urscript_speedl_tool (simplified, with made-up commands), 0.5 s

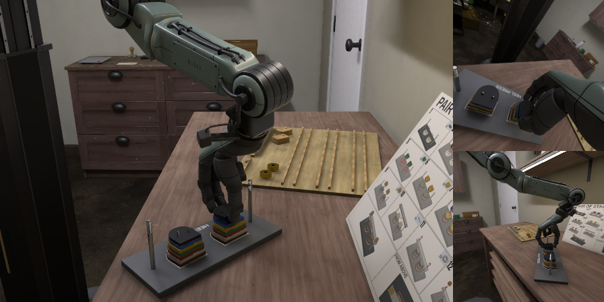R -12 382 723, 6 100 -5, -48 7 88, 41, tips 19 25 148, 31 84 149, 8 86 149, -14 52 67. Base. Camera 452, -1 35 94, 100 2 0

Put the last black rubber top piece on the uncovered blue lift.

speedl(in_tool([-0.001, 0.001, 0.006, 0.00, 0.00, 0.00]), a=5)
rq_move(197)
set_thumb([0.001, -0.010, 0.003])
set_index([0.000, 0.002, 0.001])
set_middle([0.000, 0.005, 0.002])
set_ring([0.000, 0.000, 0.000])
set_base([0.000, 0.000, 0.000])
